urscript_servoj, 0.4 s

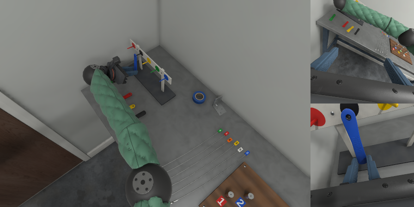R joints 86 1 -101 41 -145 81 96, 1144 -47 66, 61 -62 -50, -71 -71 2, 21. L joints 32 60 -10 142 -103 64 33, 590 225 280, 60 -66 -46, -60 -75 28, 110. Torso joints 560. Camera 576 -243 773, 49 8 -87, 13 -99 -2
servoj([1.5062, 0.0122, -1.7708, 0.7206, -2.5266, 1.4146, 1.6794]) # right
rq_move(207) # right
servoj([0.5524, 1.0541, -0.1760, 2.4852, -1.8054, 1.1173, 0.5835]) # left
rq_move(0) # left
set_torso([0.560])

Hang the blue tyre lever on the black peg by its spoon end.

servoj([1.5007, 0.0041, -1.7709, 0.6714, -2.5264, 1.3796, 1.6587]) # right
rq_move(255) # right
